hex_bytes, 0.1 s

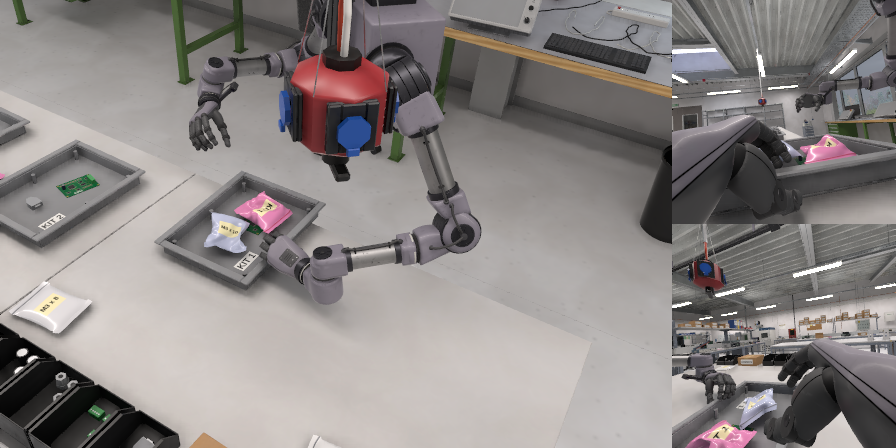R -270 967 1507, 47 59 -66, -49 -45 -75, 50, tips 15 14 125, 23 79 126, 5 79 125, -14 80 122, -35 80 109. L -79 1091 1220, -23 63 74, 76 59 -27, 36, tips 15 -19 125, 22 -69 125, 5 -70 125, -13 -71 122, -33 -70 109. Base. Camera 1135, 4 64 77, 100 -6 0

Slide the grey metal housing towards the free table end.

8008008008008008007AB8008008008008008008008008008008008008008008007F880180F800800800B7F8007EC8007FE814800800814800802819800804815800800800800
